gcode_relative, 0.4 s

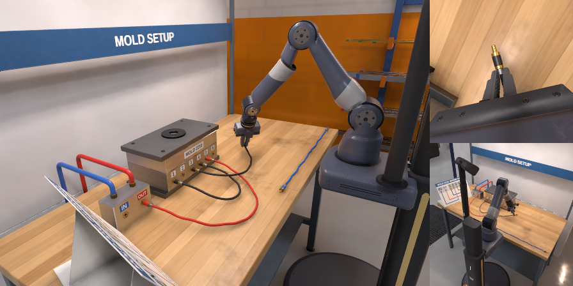R 545 -2 50, 26 -27 -93, -73 -69 0, 9. Base. Camera -2 1139 588, 49 -78 -39, -85 -52 -3

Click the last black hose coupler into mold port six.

G91 G1 X-11.0 Y45.9 Z18.6 A5.3 B-1.9 C13.1 S0.4
